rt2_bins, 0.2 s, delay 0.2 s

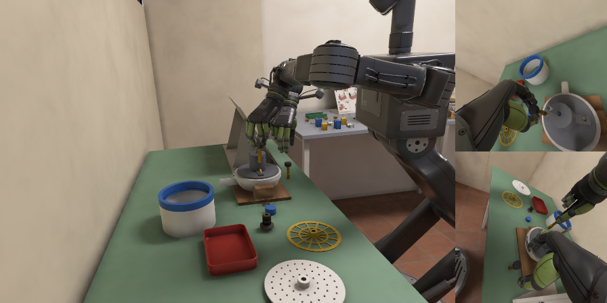R 372 -13 127, 1 0 -100, 44 90 1, 68, tips 15 5 124, 24 89 126, 6 89 126, -10 40 66, -22 39 59. L 477 115 181, 1 0 -100, -76 -65 0, 17, tips 15 -30 124, 24 -61 125, 7 -62 125, -10 -43 56, -22 -41 51. Base. Camera 519 1033 457, 6 -95 -31, -100 -4 -7

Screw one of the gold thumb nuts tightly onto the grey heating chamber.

0 128 129 127 128 128 128 74 128 128 128 128 128 128 128 128 128 128 128 128 128 128 128 128 129 128 128 128 128 250 128 128 128 128 128 128 128 128 128 128 128 128 128 128 128 128 128 128
